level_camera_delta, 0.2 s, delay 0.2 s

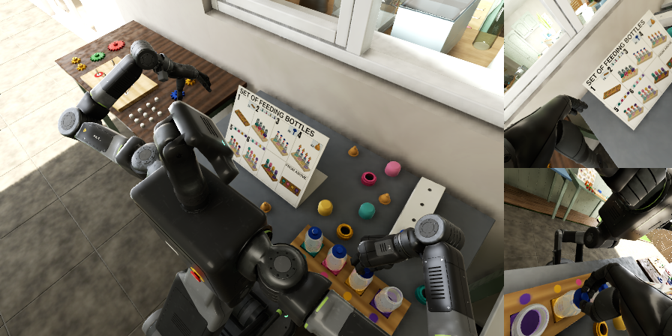R 230 809 234, -1 100 0, -100 -1 4, 10, tips 15 35 124, 23 61 125, 6 58 125, -10 43 56, -22 41 51. L -280 680 839, 1 100 0, -88 0 -47, 96, tips 15 12 123, 21 -106 124, 4 -106 125, -13 -107 122, -28 -104 102. Base. Camera 974, -8 81 58, 100 10 0

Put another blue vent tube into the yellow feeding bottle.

R501508500500500500490t501515495i499492497m500494498r500500500l500500500 L500500500 B500500500
